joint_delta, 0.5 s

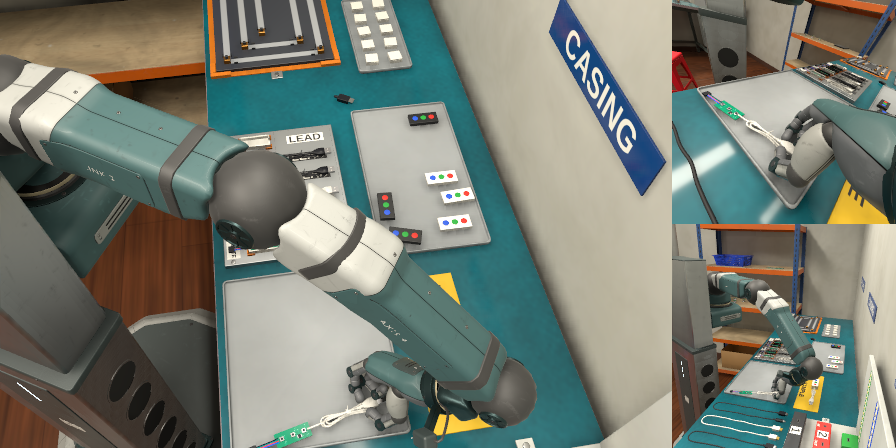R joints 95 82 48 95 -139, -11 -479 0, -37 27 -89, 59 81 0, 4, tips 19 33 106, 19 59 107, 6 44 69. Torso joints 682. Base. Camera -269 -542 846, 53 21 -82, 36 -93 -1

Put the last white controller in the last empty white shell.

R500489512499501496t500507496i501492496m500500495 B500500500
